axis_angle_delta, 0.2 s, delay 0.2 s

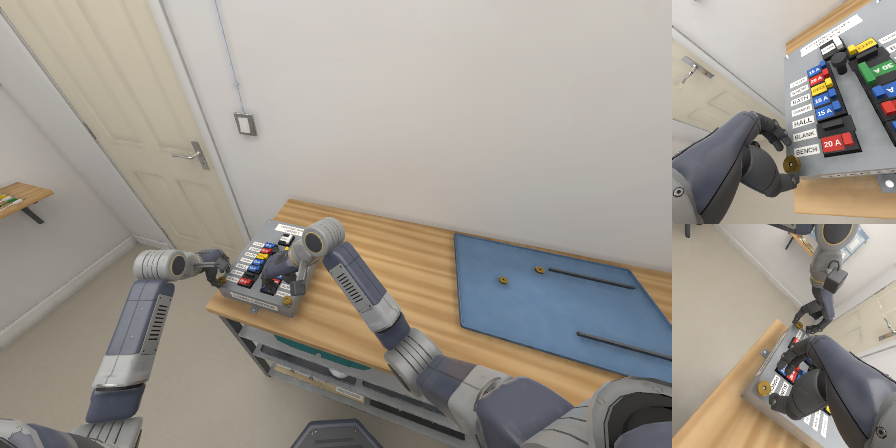R 441 120 138, 0 0 -100, 23 97 0, 35, tips 15 22 124, 24 72 125, 6 72 125, -10 40 66, -22 39 60. L 527 328 85, 0 0 -100, -100 1 0, 38, tips 14 -19 125, 24 -71 125, 6 -71 125, -10 -40 66, -21 -39 59. Base. Head -3 43. Camera 115 -2 671, 73 -4 -68, -5 -100 0

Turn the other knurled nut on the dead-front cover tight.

right position: 0.1 0.0 0.0; gripper: 3.5; thumb: 0.0 -0.1 0.0; index: 0.0 0.0 0.1; middle: 0.0 0.1 0.0; ring: 0.0 0.0 0.0; little: 0.0 0.0 0.0
left position: -1.1 -0.1 -0.3; rotation: -0.54 -0.74 0.39 0.1; gripper: 2.6; thumb: 0.1 -0.3 0.0; index: 0.0 1.0 0.0; middle: 0.0 0.9 0.0; ring: 0.0 0.0 0.0; little: 0.0 -0.1 -0.1
base: 0.0 0.0 0.0
